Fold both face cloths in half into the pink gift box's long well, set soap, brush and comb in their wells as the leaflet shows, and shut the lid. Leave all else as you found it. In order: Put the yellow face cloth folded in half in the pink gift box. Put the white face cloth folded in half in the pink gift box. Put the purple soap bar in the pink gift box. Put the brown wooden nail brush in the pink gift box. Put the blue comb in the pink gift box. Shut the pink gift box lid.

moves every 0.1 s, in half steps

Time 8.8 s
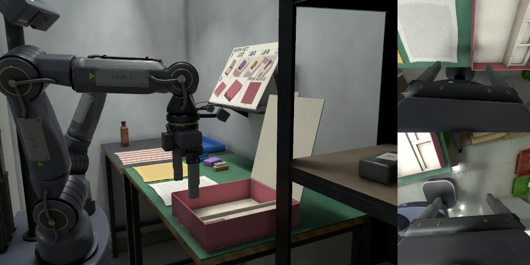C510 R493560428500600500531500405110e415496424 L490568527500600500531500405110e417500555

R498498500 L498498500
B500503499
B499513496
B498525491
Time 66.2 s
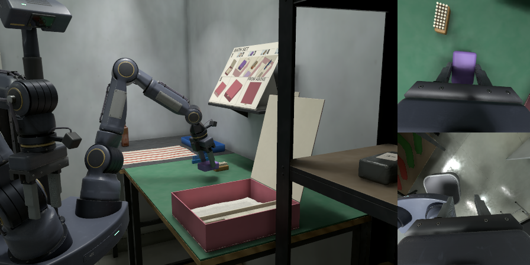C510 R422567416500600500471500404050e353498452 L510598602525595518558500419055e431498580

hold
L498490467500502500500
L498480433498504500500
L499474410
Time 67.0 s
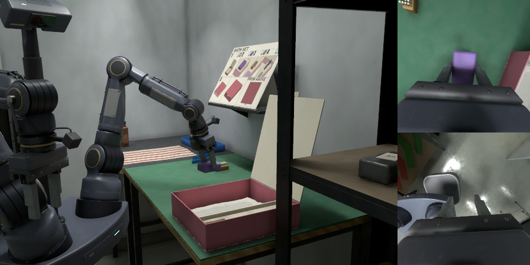C510 R422567416500600500471500404050e353498452 L510589569524596515554500416055e428497579

L500472395499504502500
L500476395499504502500
L499478391497506503500
L499480393
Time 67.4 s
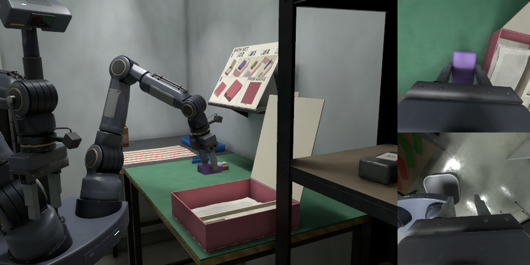C510 R422567416500600500471500404050e353498452 L510584546523596513551500414055e433496574

L499482393499504502500
L499484391499506502500
L499488393499506502500
L499490389499504502500
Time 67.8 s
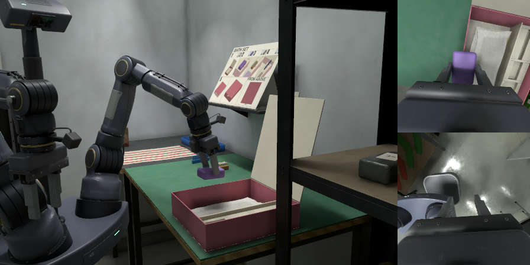C510 R422567416500600500471500404050e353498452 L510581522521597512548500412055e440497563

L499492391498504500500
L499494393496506501500
L499496393497506503500
L499498391499504502500
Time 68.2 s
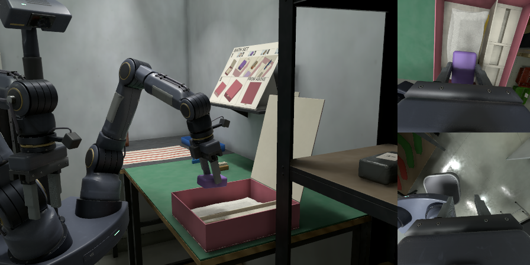C510 R422567416500600500471500404050e353498452 L510581498520597510545500411055e447499549

L499498391499506502500
L499498393
L499502400498504500500
L498518414498504500500
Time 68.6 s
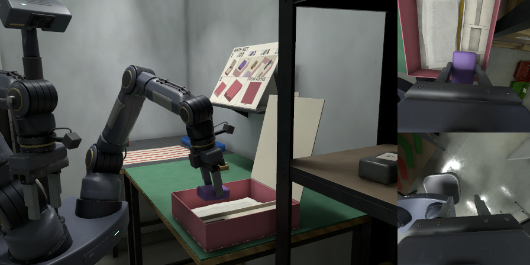C510 R422567416500600500471500404050e353498452 L510582475519598509542500409055e452505532

L500534440498504500500
L500544467
L499546488
L498544500
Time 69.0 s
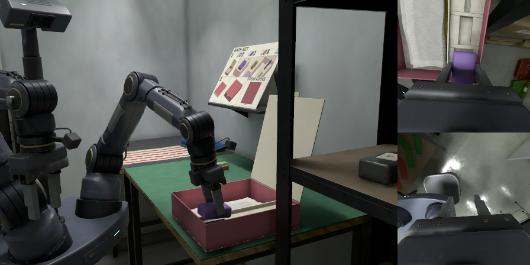C510 R422567416500600500471500404050e353498452 L511592468519598508541500409055e455510525

L499538502
L499520502
L499504502
hold
L499498502
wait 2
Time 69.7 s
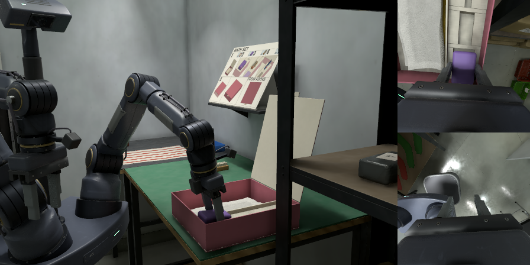C510 R422567416500600500471500404050e353498452 L511596468519598508541500409055e456511524

hold
hold
hold
L499496504
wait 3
L500498502
L501498506
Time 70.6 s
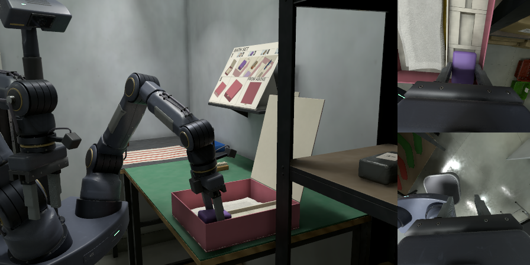C510 R422567416500600500471500404050e353498452 L511596469519598508541500409055e456511524

L501500506
L501504504
L500508502
L501508504
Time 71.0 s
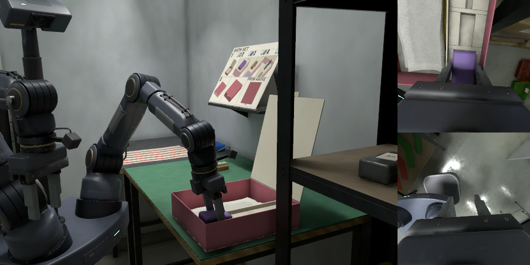C510 R422567416500600500471500404050e353498452 L511597469519598508541500409055e457512524

L501506504
L501504504
L503504503
L501504504503500495500
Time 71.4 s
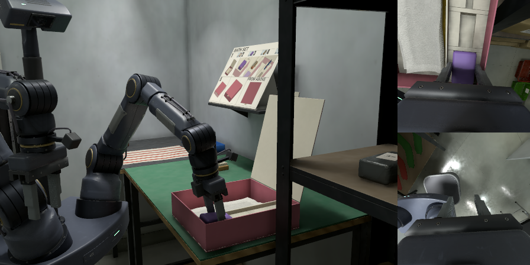C510 R422567416500600500471500404050e353498452 L512598470519598508541500409055e457512524

L499502502504500491500
L498504500504500489500
L498504499504500489500
L496506501504500491500
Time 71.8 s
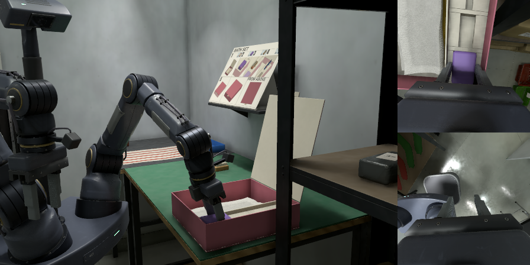C510 R422567416500600500471500404050e353498452 L512600469526596511541500409055e455512521

L496504501
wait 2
L499498502500500500510
L499500502500500500504
hold
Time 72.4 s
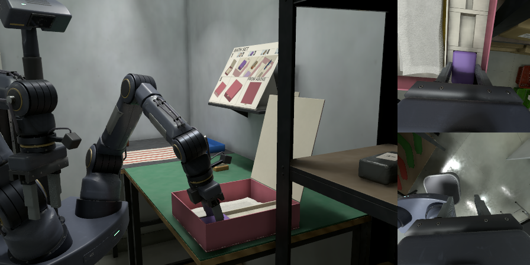C510 R422567416500600500471500404050e353498452 L511601469528595512541500409055e454511520

hold
hold
hold
hold
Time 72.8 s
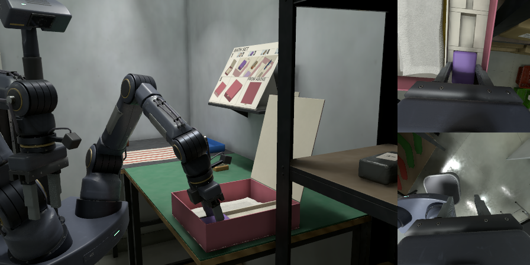C510 R422567416500600500471500404050e353498452 L511601469528595512541500409059e454512520

L499466502
L499432504
L499408515
L500410533
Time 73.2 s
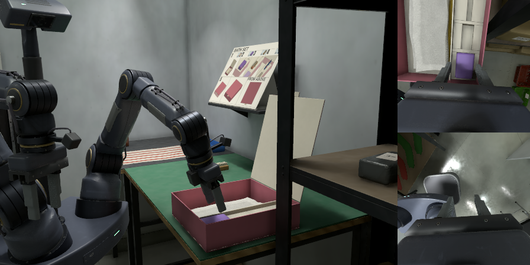C510 R422567416500600500471500404050e353498452 L512586471528595512541500409059e452508524

L501436566
L504472594
L505494608
L504502612502498500500
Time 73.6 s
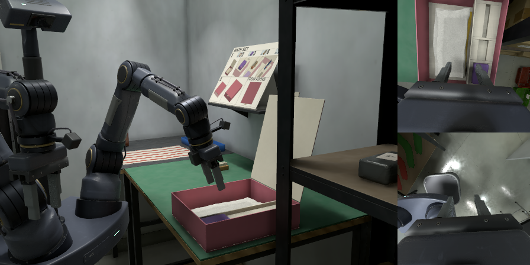C510 R422567416500600500471500404050e353498452 L513581491528595512541500409059e448501538

L503504610
L502504606500498500500
L503504608
L502504606500498500497
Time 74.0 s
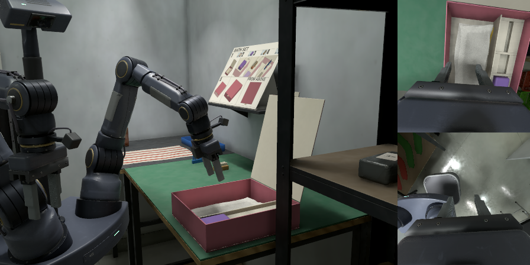C510 R422567416500600500471500404050e353498452 L513582515528595513542500409059e443497554

L503504610
L502504606
L505506608
L504504606500498500500
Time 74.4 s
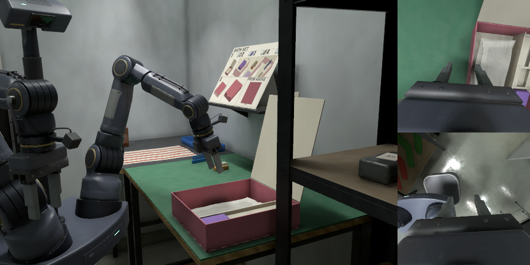C510 R422567416500600500471500404050e353498452 L515583538528595513543499410056e437496567

L502504606
L503504608502498500500
L504504606
L504504606
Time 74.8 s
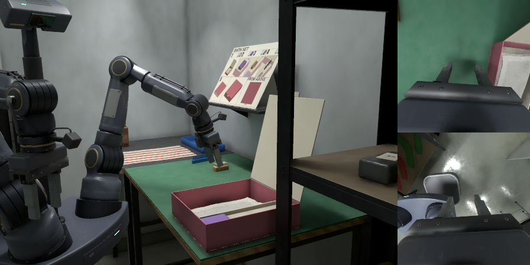C510 R422567416500600500471500404050e353498452 L516585562528595513543500410056e432496575

L502504606500498500500
L502504606500498500497
L503504608
L504504606500498498497
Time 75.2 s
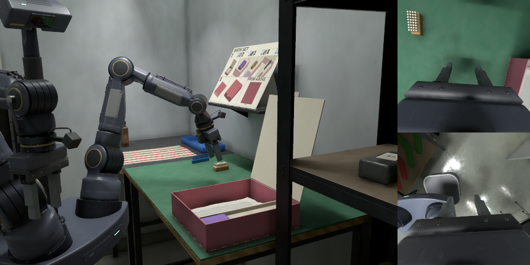C510 R422567416500600500471500404050e353498452 L516586585527595513544499410056e429497579

L505506608
L503506608502498500500
L503504608
L504504604
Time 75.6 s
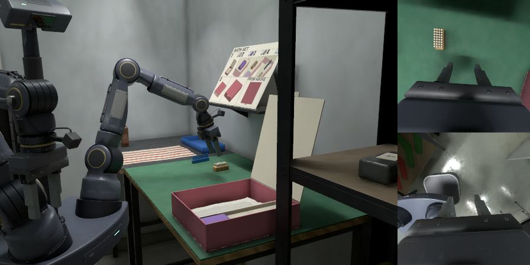C510 R422567416500600500471500404050e353498452 L518587609527595514545500411053e432498580

L504504606
L504506604500498500500
L505518591
L509530572
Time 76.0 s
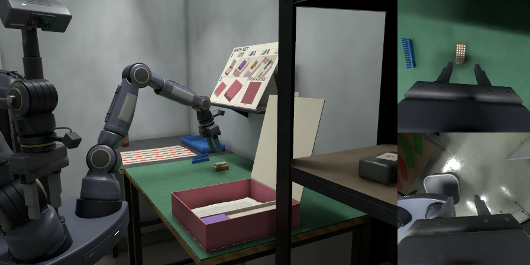C510 R422567416500600500471500404050e353498452 L519591630527595513546499411053e442502582

L511538547501500498500
L511538522
L506522507
L500506502
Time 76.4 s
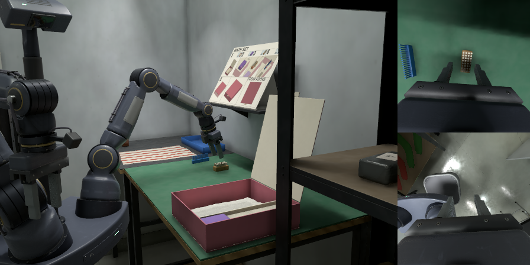C510 R422567416500600500471500404050e353498452 L521597635528595514546499411053e448506585

hold
hold
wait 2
L499498496
hold
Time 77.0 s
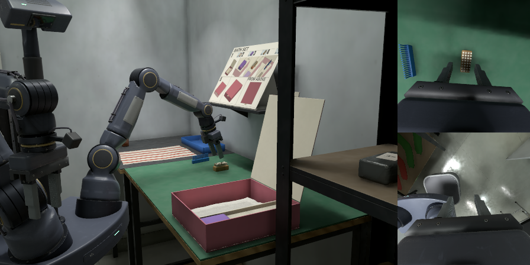C510 R422567416500600500471500404050e353498452 L521597634528595514546499411053e448506585

hold
hold
L501514496
L504530491500500502500
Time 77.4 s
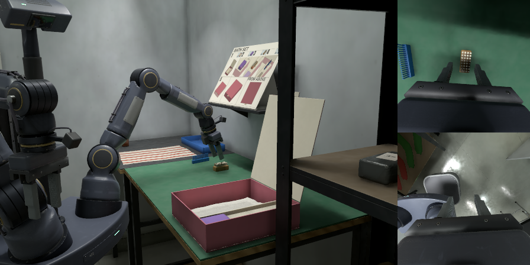C510 R422567416500600500471500404050e353498452 L521599634528595514546500411053e449506585

L506538492
L509538496
L508532500
L506526501500500500472
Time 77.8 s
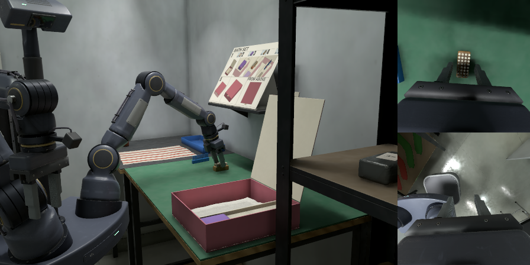C510 R422567416500600500471500404050e353498452 L523607633527595514546500411053e454509585

L502514501
L500506500
hold
L498498499
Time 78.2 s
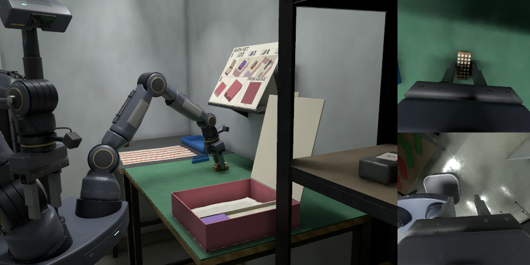C510 R422567416500600500471500404050e353498452 L524609633527595514546500411032e455510586

hold
L498494499
L496476499
L491456498
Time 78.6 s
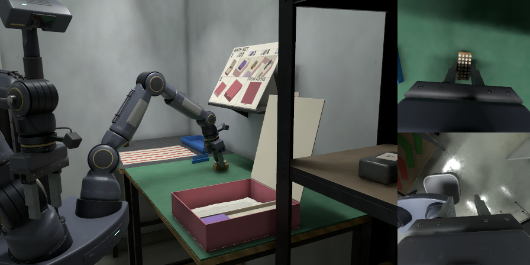C510 R422567416500600500471500404050e353498452 L523606633527595514546500411031e454509586

L488446495
L486450493
L491470496
hold
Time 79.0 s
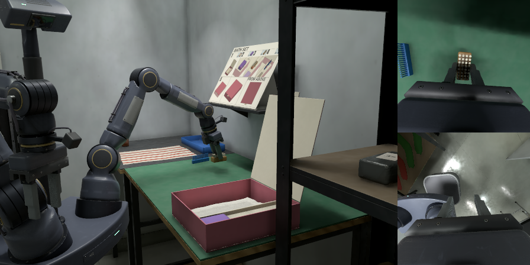C510 R422567416500600500471500404050e353498452 L521598632527595514546500411031e449505584

hold
hold
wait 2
L500490467
L502482432500502500500
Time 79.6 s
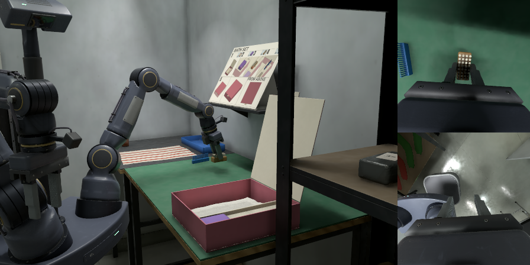C510 R422567417500600500471500404050e353498452 L522597630527595514546500411031e448505583

L503476409499502502500
L503476399
L504478396499502502500
L503476392499502502500
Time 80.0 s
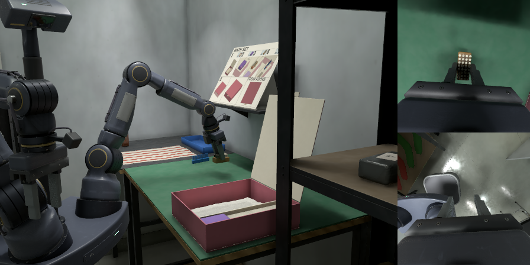C510 R422567416500600500471500404050e353498452 L523592609526596513545500411031e442500578

L504476394
L504474394499500502500
L504476394499502502500
L506478394499502502500
